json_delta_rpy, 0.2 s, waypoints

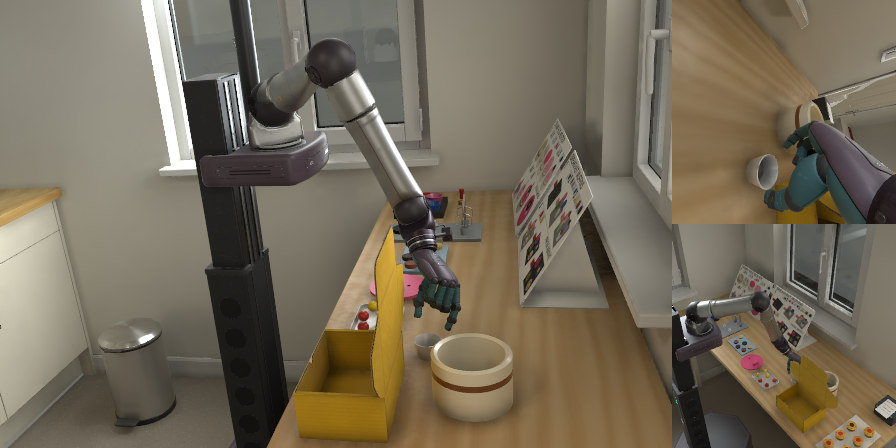R 482 -308 79, -23 -34 -91, 83 -56 0, 46, tips 15 5 124, 15 88 125, 6 44 74, -10 40 66, -22 39 60. Base. Camera 692 -1524 719, -30 90 -32, 96 28 -10

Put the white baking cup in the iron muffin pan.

{"arm": {"position": {"x": -8.3, "y": -12.6, "z": -25.0}, "rotation": {"roll": 0.1, "pitch": 0.0, "yaw": 0.0}, "thumb": {"thumb_x": 0.0, "thumb_y": -0.7, "thumb_z": 0.0}, "index": {"index_x": 0.1, "index_y": 0.3, "index_z": -0.1}, "middle": {"middle_x": 0.0, "middle_y": 0.2, "middle_z": -0.1}, "ring": {"ring_x": 0.0, "ring_y": 0.1, "ring_z": -0.2}, "little": {"little_x": 0.2, "little_y": 0.0, "little_z": 0.0}}, "base": {"forward": 0.0, "left": -0.1, "turn_left": 0.0}}
